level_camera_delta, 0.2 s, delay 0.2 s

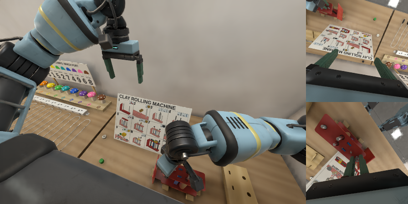R 66 446 132, -1 100 -1, -75 -1 -66, 14. L -103 182 355, 0 100 0, -95 0 31, 110. Base. Camera 617, 0 65 76, 100 0 0

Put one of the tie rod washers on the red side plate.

R500502500500500499493 L500500500 B500500500
